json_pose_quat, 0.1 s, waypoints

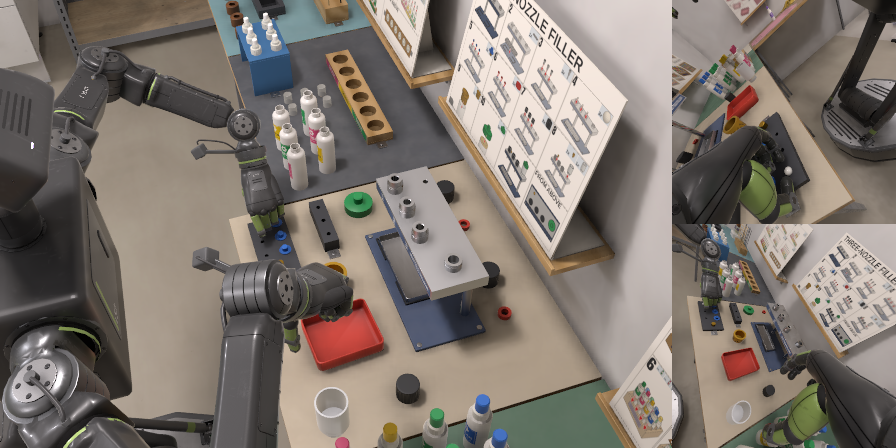R 372 -159 316, -1 -1 -100, 76 65 -1, 72, tips 15 3 125, 24 90 126, 6 90 126, -10 40 66, -22 39 59. L 354 318 17, 0 0 -100, -1 100 0, 12, tips 17 -28 106, 18 -66 108, 7 -44 74, -10 -40 66, -22 -39 60. Base. Camera 287 -735 1151, 15 66 -74, 96 -27 -5
{"right": {"position": [0.372, -0.159, 0.316], "rotation": [0.001, -0.420, -0.907, 0.005], "gripper": 0.072, "thumb": [0.015, 0.003, 0.125], "index": [0.024, 0.090, 0.126], "middle": [0.006, 0.090, 0.126], "ring": [-0.010, 0.040, 0.066], "little": [-0.022, 0.039, 0.059]}, "left": {"position": [0.354, 0.318, 0.017], "rotation": [0.001, -0.003, 1.000, -0.001], "gripper": 0.012, "thumb": [0.017, -0.028, 0.106], "index": [0.018, -0.066, 0.108], "middle": [0.007, -0.044, 0.074], "ring": [-0.010, -0.040, 0.066], "little": [-0.022, -0.039, 0.060]}, "base": [0.000, 0.000, 0.000]}

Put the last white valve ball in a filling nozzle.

{"right": {"rotation": [0.004, -0.421, -0.907, 0.005], "gripper": 0.073, "middle": [0.006, 0.091, 0.126], "little": [-0.021, 0.039, 0.059]}, "left": {"position": [0.354, 0.318, 0.008], "gripper": 0.011, "thumb": [0.017, -0.029, 0.107], "index": [0.018, -0.065, 0.108], "middle": [0.007, -0.044, 0.073], "little": [-0.021, -0.039, 0.060]}, "base": [0.000, 0.001, 0.000]}
